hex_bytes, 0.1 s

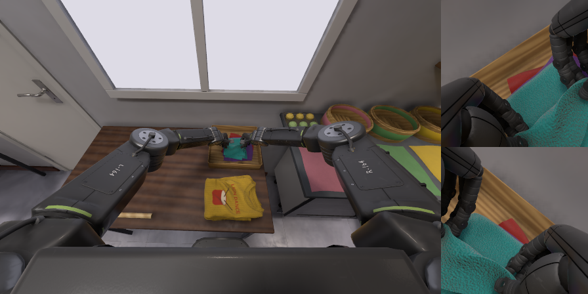R 123 662 486, -19 98 -8, -13 6 99, 2, tips 19 33 104, 18 49 106, 4 46 104, -11 42 102, -23 43 92. L 34 662 487, 25 96 -9, -13 -6 -99, 2, tips 10 -32 104, 18 -45 106, 4 -48 107, -11 -38 102, -23 -40 92. Base. Head 0 54. Camera 1498, 0 81 59, 100 0 0

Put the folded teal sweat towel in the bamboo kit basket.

800800800800800800FFF800800800800800800800800800800800800800800800800800800800800800FFF800800800800800800800800800800800800800800800800800800800800
